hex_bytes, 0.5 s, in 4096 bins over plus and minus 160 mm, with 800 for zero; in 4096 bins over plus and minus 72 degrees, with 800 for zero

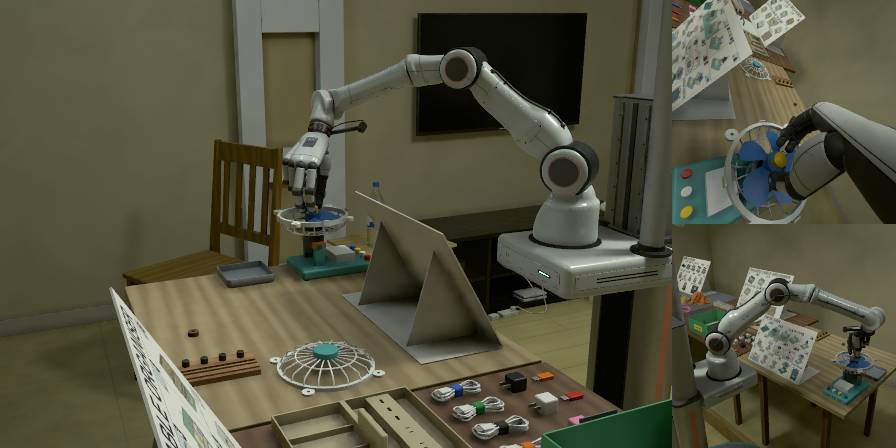R -68 439 1857, -3 100 -3, -39 -4 -92, 48, tips 21 32 177, 34 101 178, 9 101 178, -14 57 93, -31 56 84. Base. Camera 631, 0 26 97, 100 1 0

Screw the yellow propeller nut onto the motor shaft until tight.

7FB8027F4802821571A6E800800800800800800800800800800800800800800800800800800
